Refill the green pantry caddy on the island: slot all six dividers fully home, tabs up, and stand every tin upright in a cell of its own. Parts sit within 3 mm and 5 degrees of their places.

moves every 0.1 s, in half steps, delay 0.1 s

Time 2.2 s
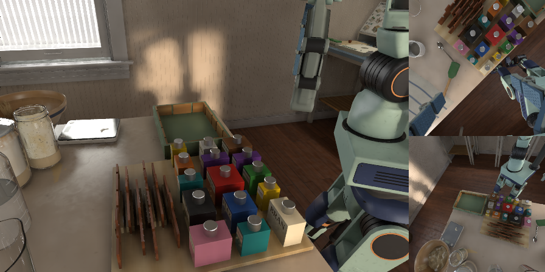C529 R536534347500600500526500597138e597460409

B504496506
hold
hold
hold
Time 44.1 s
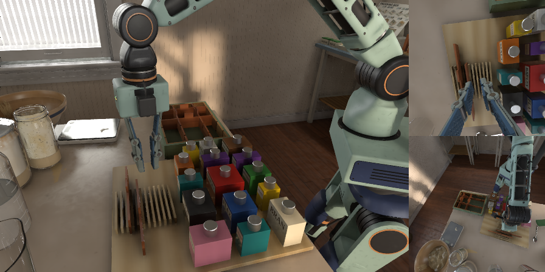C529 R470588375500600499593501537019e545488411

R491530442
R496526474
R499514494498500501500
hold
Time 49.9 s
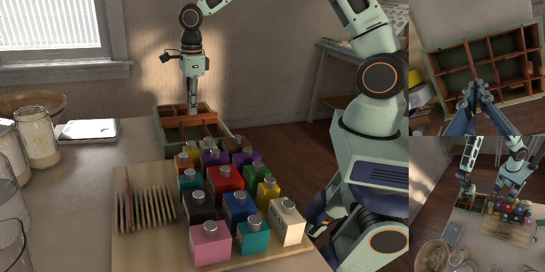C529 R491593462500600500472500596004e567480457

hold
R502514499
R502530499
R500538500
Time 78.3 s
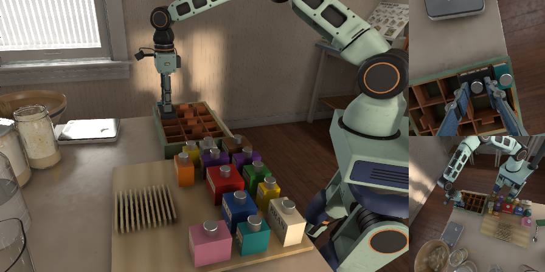C529 R467597480499600499472501596041e550500465

hold
hold
R500478500
R502454496
R511428487
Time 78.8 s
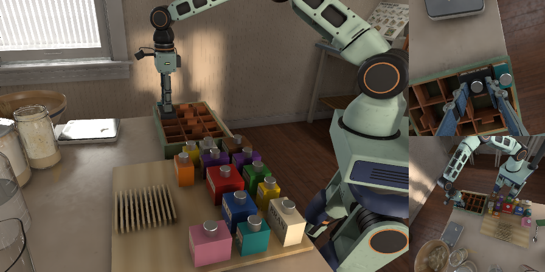C529 R467595480499600499472500596041e551500465

R522416470
R544438442
R565472415
R574492403
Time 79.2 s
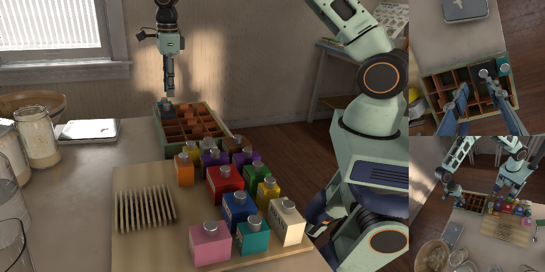C529 R473580473499600500472500596041e558488460

R575496400
R575498400
R575500400e552454454
R575500400e550460455
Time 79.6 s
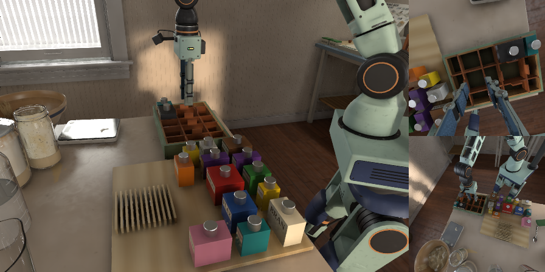C529 R489579452498600500472499596041e570474450

R576502402
R573502401
R575504400
R575506400
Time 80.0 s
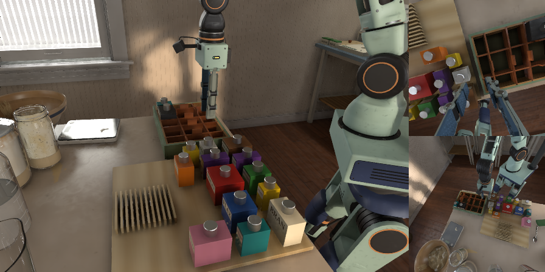C529 R505580430498600500472499596041e582465438

R573508401
R571512402
R572516404
R568522412
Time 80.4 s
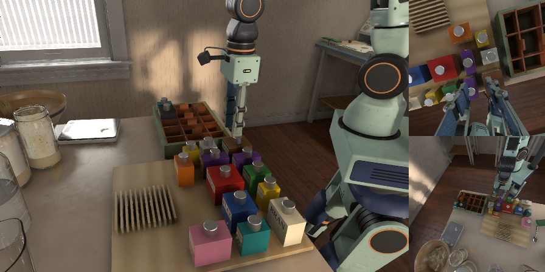C529 R521582409498600500472499596041e592461426

R556530423
R535532450
R518528475
R505516492
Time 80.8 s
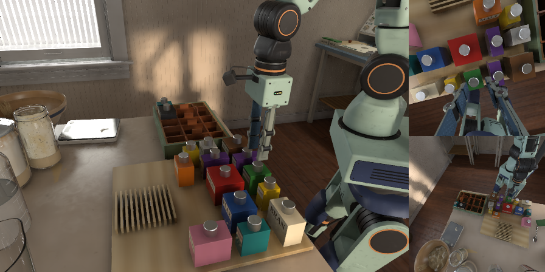C529 R534588393499600501472499596041e595460421

hold
R500500500
hold
R500502500
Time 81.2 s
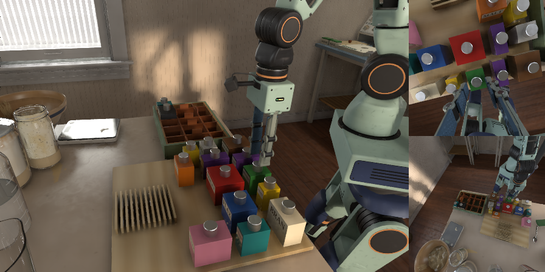C529 R534590392499600500472500596041e593460422

R497512499501502497500
R497522499
R497528499
R502528499
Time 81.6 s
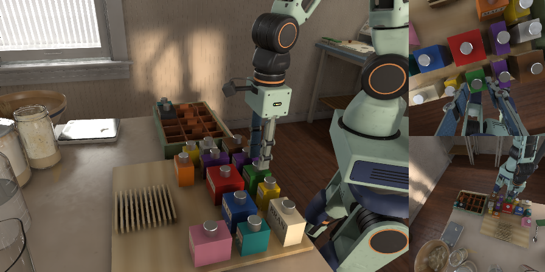C529 R534593392501600500473500596041e589461423

R502518499
R500508500
hold
hold
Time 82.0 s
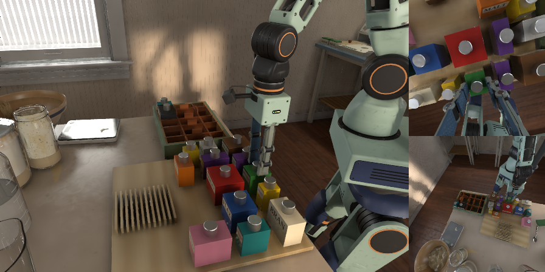C529 R534596392500600500473500596041e585462424

R500500500500500500460
hold
hold
hold
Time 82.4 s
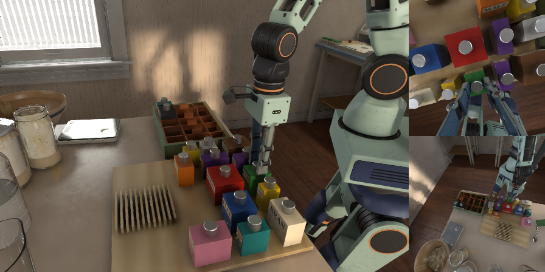C529 R534596392500600500473500596026e585462424

hold
hold
hold
hold
R500480500
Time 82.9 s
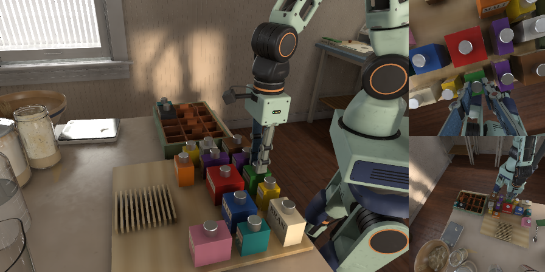C529 R534596392500600500473500596025e585462424

R498454501
R497422502
R495404508
R474412530500500500500
